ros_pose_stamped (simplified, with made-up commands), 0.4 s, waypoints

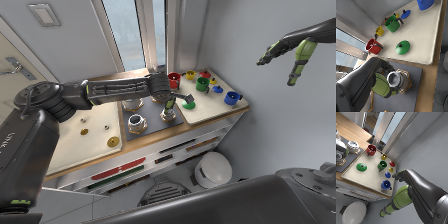R 343 -410 312, 0 0 -100, 100 0 0, 96, tips 15 -12 123, 21 106 124, 4 106 125, -13 107 122, -28 104 102. L 458 -96 75, -3 12 -99, -84 54 9, 39, tips 15 -17 125, 24 -71 126, 6 -71 124, -10 -41 62, -21 -40 56. Base. Camera 96 -18 500, 62 -13 -77, -20 -98 0
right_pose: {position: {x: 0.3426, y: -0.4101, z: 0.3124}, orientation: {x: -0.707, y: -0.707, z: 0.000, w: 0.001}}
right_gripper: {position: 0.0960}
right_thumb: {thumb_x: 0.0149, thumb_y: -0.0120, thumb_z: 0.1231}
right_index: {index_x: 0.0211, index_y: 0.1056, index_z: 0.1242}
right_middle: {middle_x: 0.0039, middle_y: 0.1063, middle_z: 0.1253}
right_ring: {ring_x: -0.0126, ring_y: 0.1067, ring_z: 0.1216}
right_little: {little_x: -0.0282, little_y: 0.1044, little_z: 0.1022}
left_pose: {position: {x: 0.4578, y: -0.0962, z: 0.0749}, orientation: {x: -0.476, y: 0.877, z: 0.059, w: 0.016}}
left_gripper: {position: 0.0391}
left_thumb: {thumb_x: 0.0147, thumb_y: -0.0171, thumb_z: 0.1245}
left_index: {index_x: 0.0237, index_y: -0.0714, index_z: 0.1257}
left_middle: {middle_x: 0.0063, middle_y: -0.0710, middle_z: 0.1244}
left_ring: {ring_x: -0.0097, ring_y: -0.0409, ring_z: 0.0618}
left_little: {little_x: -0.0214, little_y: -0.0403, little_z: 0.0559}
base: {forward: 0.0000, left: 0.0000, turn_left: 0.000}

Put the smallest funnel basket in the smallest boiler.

right_pose: {position: {x: 0.3430, y: -0.4104, z: 0.3122}, orientation: {x: -0.707, y: -0.707, z: 0.000, w: 0.001}}
left_pose: {position: {x: 0.4578, y: -0.0944, z: 0.0718}, orientation: {x: -0.475, y: 0.878, z: 0.058, w: -0.009}}
left_gripper: {position: 0.0245}
left_thumb: {thumb_x: 0.0140, thumb_y: -0.0211, thumb_z: 0.1238}
left_index: {index_x: 0.0235, index_y: -0.0696, index_z: 0.1255}
left_middle: {middle_x: 0.0064, middle_y: -0.0710, middle_z: 0.1246}
left_ring: {ring_x: -0.0097, ring_y: -0.0411, ring_z: 0.0624}
left_little: {little_x: -0.0212, little_y: -0.0403, little_z: 0.0559}
